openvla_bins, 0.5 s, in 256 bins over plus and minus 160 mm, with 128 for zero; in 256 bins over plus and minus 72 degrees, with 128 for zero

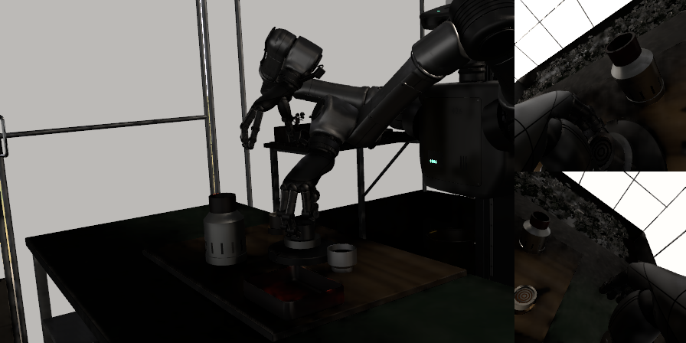R 38 -75 1381, 6 99 16, -93 11 -35, 104, tips 9 -10 133, 25 112 135, 7 113 135, -11 113 131. L 87 108 1089, 6 99 16, 63 -16 76, 42, tips 14 -20 134, 26 -78 135, 6 -79 135, -11 -44 69. Camera 351, -6 -99 -16

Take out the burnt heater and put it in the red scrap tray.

128 128 128 128 128 128 255 128 128 128 128 128 128 128 128 128 128 128 128 128 122 127 128 128 128 67 129 125 126 128 131 127 128 131 127 128 127 124
